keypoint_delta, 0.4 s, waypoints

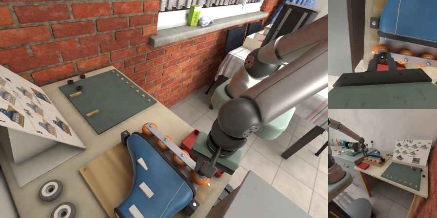R 177 429 212, 0 100 -1, -87 1 49, 26. Base. Camera 526, 10 69 72, 99 -14 0

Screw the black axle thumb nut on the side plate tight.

R501499499503500483494499521 B500500500
